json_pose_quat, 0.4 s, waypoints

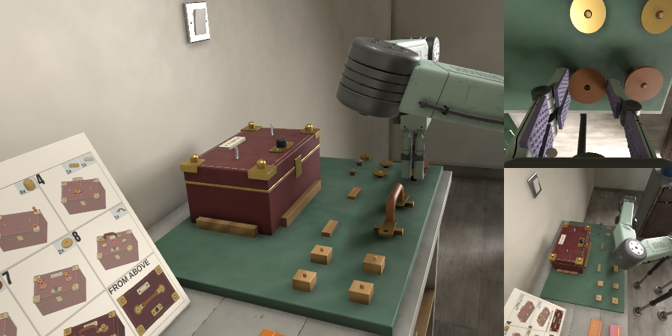R 510 -150 851, 0 0 -100, 4 -100 0, 43. Camera 333 851 1223, 48 -81 -34, -87 -48 -8
{"arm": {"position": [0.510, -0.150, 0.851], "rotation": [0.001, 1.000, 0.020, 0.000], "gripper": 0.043}}

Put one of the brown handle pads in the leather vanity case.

{"arm": {"position": [0.599, -0.055, 0.935], "rotation": [0.000, 0.999, 0.044, 0.001], "gripper": 0.034}}
